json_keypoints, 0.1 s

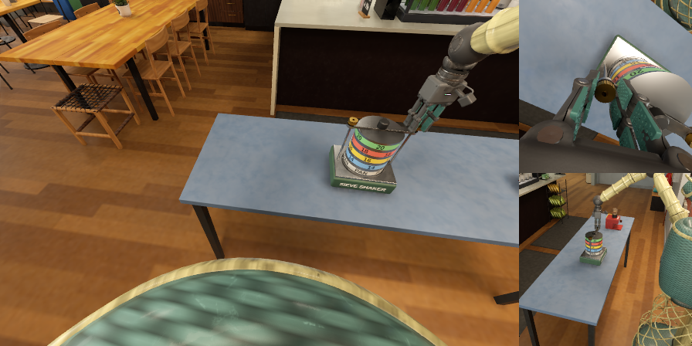R 780 -363 273, 0 0 -100, -30 95 0, 30. Base. Camera 125 15 701, 62 13 -77, 21 -98 0
{"arm": {"points": [779.5, -362.8, 392.9, 787.3, -386.3, 272.9, 772.5, -339.0, 272.9]}, "base": [0.0, 0.0, 0.000]}

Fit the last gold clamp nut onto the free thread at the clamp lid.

{"arm": {"points": [780.2, -361.8, 391.9, 789.0, -388.2, 271.9, 771.9, -335.0, 272.0]}}
